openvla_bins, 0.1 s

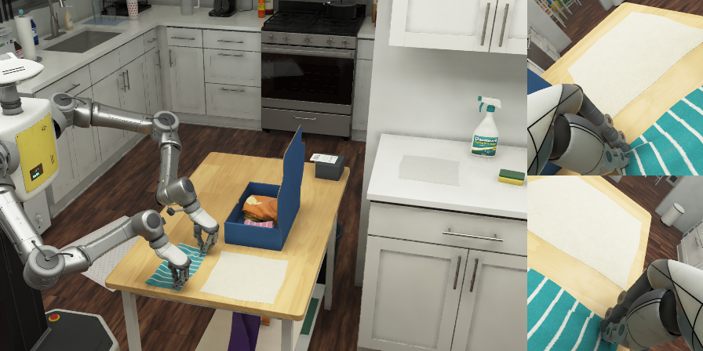R -285 349 2021, -10 87 48, 93 26 -27, 0, tips 18 46 135, 25 55 136, 7 53 136, -11 52 131. L -214 261 2197, -9 87 48, -93 -25 27, 0, tips 18 -45 135, 26 -55 136, 6 -50 135, -11 -51 132. Base. Camera 1245, 0 -89 -45

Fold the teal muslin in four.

129 129 128 126 130 123 0 128 124 129 128 130 129 128 130 129 128 130 129 130 128 128 126 130 125 0 127 131 129 129 125 128 128 126 129 128 126 128 128 128 128
